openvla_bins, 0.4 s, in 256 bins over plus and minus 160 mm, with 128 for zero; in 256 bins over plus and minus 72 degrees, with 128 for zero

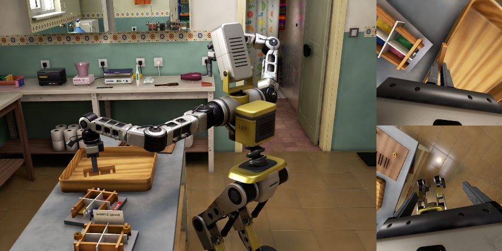R 164 -290 2091, 3 94 35, 75 -25 61, 110. L -389 178 1590, 3 93 36, -24 -34 91, 8. Base. Camera 831, -3 -94 -35

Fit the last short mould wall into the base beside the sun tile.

128 128 128 128 128 128 255 125 155 58 129 150 137 14 128 128 128
